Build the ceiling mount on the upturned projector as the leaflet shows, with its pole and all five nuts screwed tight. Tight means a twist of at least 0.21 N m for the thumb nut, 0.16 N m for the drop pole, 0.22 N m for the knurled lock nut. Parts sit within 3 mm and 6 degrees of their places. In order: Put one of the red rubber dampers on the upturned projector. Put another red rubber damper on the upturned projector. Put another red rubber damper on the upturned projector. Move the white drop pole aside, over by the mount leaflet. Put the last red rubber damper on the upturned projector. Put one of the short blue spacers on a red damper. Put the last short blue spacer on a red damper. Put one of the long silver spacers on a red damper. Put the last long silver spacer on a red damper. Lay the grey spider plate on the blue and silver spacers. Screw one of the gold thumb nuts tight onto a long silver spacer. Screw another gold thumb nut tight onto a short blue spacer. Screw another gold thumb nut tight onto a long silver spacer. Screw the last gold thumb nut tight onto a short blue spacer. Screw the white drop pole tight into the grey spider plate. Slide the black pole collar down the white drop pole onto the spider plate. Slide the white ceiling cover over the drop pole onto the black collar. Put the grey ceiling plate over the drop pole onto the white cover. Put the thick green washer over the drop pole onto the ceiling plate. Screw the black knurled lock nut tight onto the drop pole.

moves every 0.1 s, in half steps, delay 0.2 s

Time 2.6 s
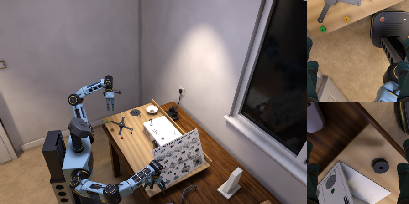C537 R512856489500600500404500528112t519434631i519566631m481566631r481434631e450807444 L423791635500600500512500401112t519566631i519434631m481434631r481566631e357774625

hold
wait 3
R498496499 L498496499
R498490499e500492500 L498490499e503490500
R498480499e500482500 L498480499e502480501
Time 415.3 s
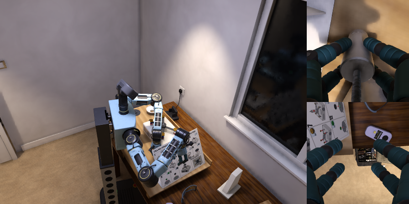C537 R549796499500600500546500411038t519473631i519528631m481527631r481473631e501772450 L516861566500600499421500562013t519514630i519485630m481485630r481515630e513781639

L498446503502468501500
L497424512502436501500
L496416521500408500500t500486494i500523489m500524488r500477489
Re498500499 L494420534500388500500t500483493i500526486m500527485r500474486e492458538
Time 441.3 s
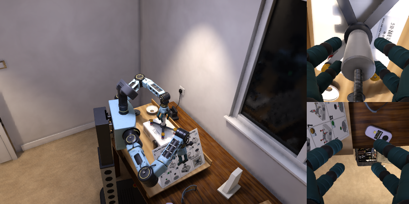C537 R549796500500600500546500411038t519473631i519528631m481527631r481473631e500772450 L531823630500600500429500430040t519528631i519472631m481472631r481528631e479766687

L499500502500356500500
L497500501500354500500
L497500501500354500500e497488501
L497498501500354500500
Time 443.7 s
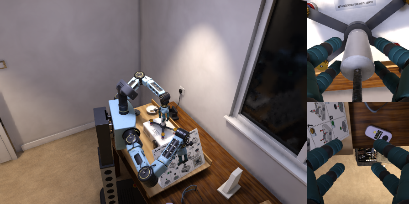C537 R549796500500600500546500411038t519473631i519528631m481527631r481473631e500772450 L531823630500600500462500593040t519528631i519472631m481472631r481528631e479760686

L497498501500502500500t500488500i500513500m500513500r500488500
L497498501500504500500t500488500i500513500m500513500r500488500
L497500501500510500500t500496499i500504499m500504499r500496499
L497500501500544500500t500494498i500511496m500510496r500490496
L497500501500584500500t500488495i500520491m500519492r500481492
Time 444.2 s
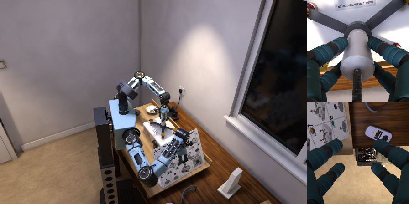C537 R549796500500600500546500411038t519473631i519528631m481527631r481473631e500772450 L531823630500600500463500593021t519518631i519481632m481481632r481519631e479760686

L496500502500618500500t500485493i500525488m500524489r500476489
L496498502500634500500t500485493i500525487m500524488r500477488e502506501
L496498502500640500500t500484492i500528485m500526486r500474486
L496498502501642498500t499482491i500531482m500529483r500472484
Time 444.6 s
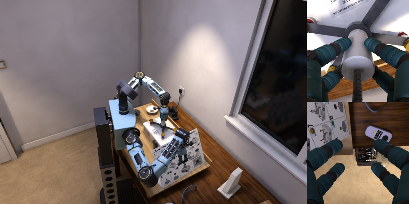C537 R549796499500600500546500411038t519473631i519528631m481527631r481473631e500772450 L531823630500600500499500600015t519515630i519484630m481485630r481515630e479761686

L496498502501644498500t499481491i500532481m500530482r500470483
L496498502501644498500e504504498
L496498502501642498500
L496498502500642500500
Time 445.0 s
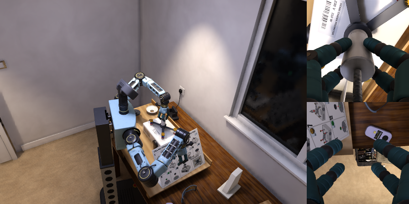C537 R549796499500600500546500411038t519473631i519528631m481527631r481473631e500772450 L531823630500600500570500571013t519514629i519485630m481486630r481514630e479762687

L496498502500642500500
L498496503501644498500
L498498503501644498500e499502502
L498498503501644498500
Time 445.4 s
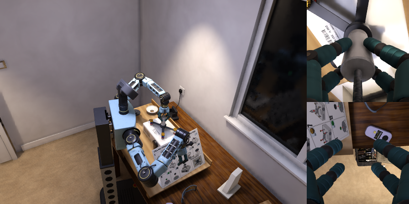C537 R549796499500600500546500411038t519473631i519528631m481527631r481473631e500772450 L531823630499600500600501499013t519514629i519485630m481486630r481514630e479763687

L498498503501642498500
L498498503500642500500
L498496503498642499500
L498498503498644499500
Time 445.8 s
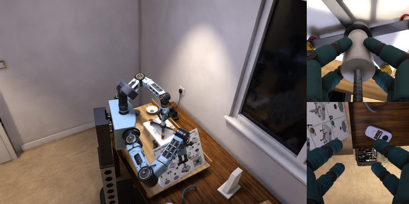C537 R549796499500600500546500411038t519473631i519528631m481527631r481473631e500772450 L531823630500600500569500427013t519514629i519485630m481486630r481514630e479764687

L498498503499644497500e500504500
L499498502499644497500
L499498502501642498500
L499498502500634500500
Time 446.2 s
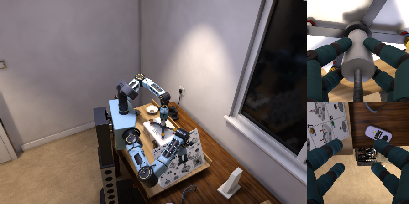C537 R549796499500600500546500411038t519473631i519528631m481527631r481473631e500772450 L530823630500600500495500400013t519514629i519485630m481486630r481514630e479766687

L497496501500598500500
hold
L497496501498522499500
Lt499487495i501524488m501522489r501477489
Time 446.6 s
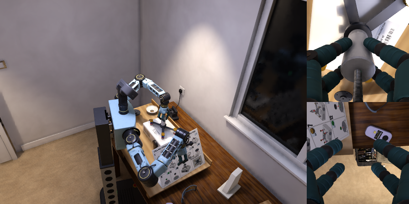C537 R549796500500600500546500411038t519473631i519528631m481527631r481473631e500772450 L531823630500600500429500429013t519514629i519485630m481486630r481514630e480767687

Lt499488495i501522489m501520490r501480490
Li501522489m501520490r501479490
Li501522489m501520490r501479490
hold
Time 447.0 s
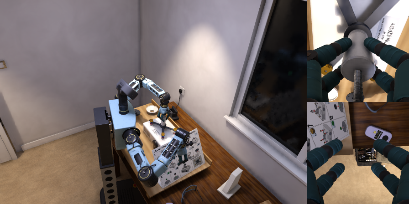C537 R549796500500600500546500411038t519473631i519528631m481527631r481473631e500772450 L531823630500600500423500436014t519515630i519485630m481486630r481515630e479767687

hold
L497496501
hold
L497494501
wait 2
Lt499494498i501512496m501511496r501489496
L497494501500490500500t500499500i500499500m500499500r500499500
L497496501500454500500t500502500i500498500m500498500r500502500e502490497
L497496501500414500500t500504500i500496500m500496500r500504500
L497496501500380500500t500510500i500490500m500491500r500510500
L497498501500366500500t499511500i500489500m500489500r500512500
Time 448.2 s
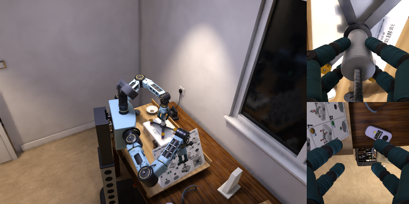C537 R549796500500600500546500411038t519473631i519528631m481527631r481473631e500772450 L531823630500600500427500431018t519517630i519483631m481483630r481516630e479767687

L497500501500360500500t499507500
L497500501500358500500t500503500i500496500m500496500r500504500e498488499
L497500501500358500500t500500501m500499501
L497498501500358500500
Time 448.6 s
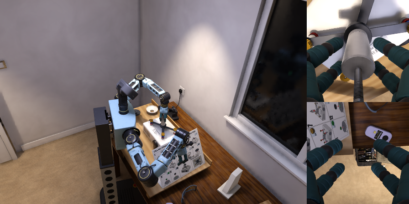C537 R549796500500600500546500411038t519473631i519528631m481527631r481473631e500772450 L531823630500600500489500401039t519528630i519473631m481473630r481527631e479766687

L497498501500358500500
L497498501500356500500
L497500501500356500500
L497500501499358502500e502490497
